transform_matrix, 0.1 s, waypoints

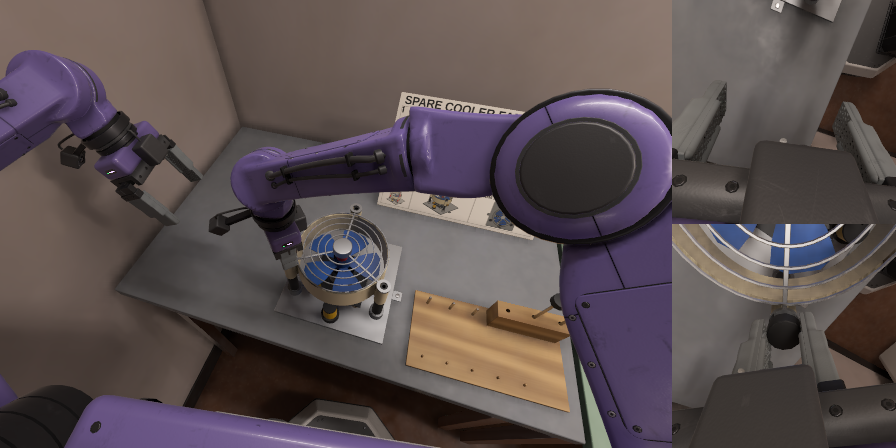R 403 146 169, 0 0 -100, -83 -55 0, 27. L 439 330 274, 1 -38 -93, -100 -2 0, 94. Base. Head 8 54. Camera 122 10 679, 58 8 -81, 13 -99 0
right matrix: 0.551 -0.834 0.000 0.403 -0.834 -0.551 -0.002 0.146 0.001 0.001 -1.000 0.169; gripper: 0.027
left matrix: 0.014 -1.000 0.007 0.439 -0.926 -0.016 -0.376 0.330 0.377 -0.001 -0.926 0.274; gripper: 0.094
base: 0.000 0.000 0.000
head: 0.134 0.942

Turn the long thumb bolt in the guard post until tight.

right matrix: 0.638 -0.770 0.001 0.404 -0.770 -0.638 -0.002 0.145 0.003 0.000 -1.000 0.169; gripper: 0.021
left matrix: 0.025 -1.000 0.010 0.440 -0.927 -0.027 -0.374 0.329 0.374 0.000 -0.927 0.274
base: 0.000 0.000 0.001
head: 0.129 0.942
